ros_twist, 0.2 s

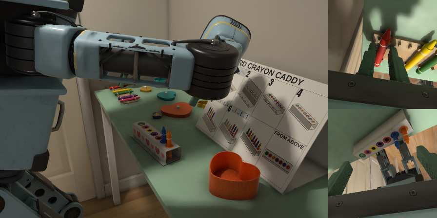R 459 -195 193, -42 20 -88, -42 -91 -1, 110. L 492 474 25, -43 4 -90, -11 -99 1, 22. Base. Camera -2 -818 500, 46 78 -42, 86 -52 -2

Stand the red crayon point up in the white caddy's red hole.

right_twist: {linear: {x: 0.000, y: 0.000, z: 0.000}, angular: {x: 0.00, y: 0.00, z: 0.00}}
right_gripper: {position: 0.110}
left_twist: {linear: {x: 0.000, y: 0.002, z: -0.017}, angular: {x: 0.00, y: 0.00, z: 0.00}}
left_gripper: {position: 0.022}
cmd_vel: {linear: {x: 0.000, y: 0.000}, angular: {z: 0.00}}
